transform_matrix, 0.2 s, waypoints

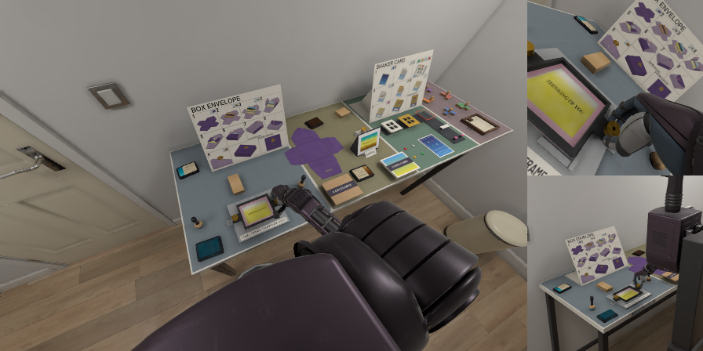R 352 -232 38, 0 1 -100, 100 -4 0, 18, tips 13 25 104, 20 56 105, 5 56 105, -8 33 50, -18 33 45. Base. Head -29 57. Camera 110 -36 712, 48 -26 -84, -48 -88 0
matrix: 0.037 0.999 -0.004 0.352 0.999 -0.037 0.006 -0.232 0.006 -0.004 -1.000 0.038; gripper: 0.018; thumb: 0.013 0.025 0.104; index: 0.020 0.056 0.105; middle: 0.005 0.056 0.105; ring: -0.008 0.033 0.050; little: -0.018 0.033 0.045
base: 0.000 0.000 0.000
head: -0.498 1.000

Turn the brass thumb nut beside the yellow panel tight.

matrix: 0.294 0.956 0.000 0.352 0.956 -0.294 -0.005 -0.233 -0.005 0.002 -1.000 0.040; gripper: 0.021; thumb: 0.012 0.023 0.104; index: 0.020 0.058 0.105; middle: 0.005 0.059 0.105; ring: -0.008 0.033 0.052; little: -0.018 0.033 0.046
